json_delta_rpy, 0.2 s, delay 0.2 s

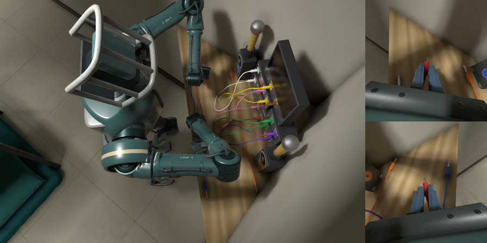R 341 -197 873, 28 -72 -64, -93 -37 2, 11. L 357 297 879, 25 72 -65, 94 -34 -1, 11. Base. Camera 247 -410 1981, -1 35 -94, 99 -10 -5

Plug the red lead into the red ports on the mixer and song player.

{"right": {"position": {"x": 11.6, "y": 13.1, "z": 14.9}, "rotation": {"roll": 0.5, "pitch": 0.0, "yaw": 7.5}, "grip": 0.00}, "left": {"position": {"x": 19.7, "y": -20.4, "z": 14.0}, "rotation": {"roll": 0.1, "pitch": -0.5, "yaw": -8.0}, "grip": 0.00}}
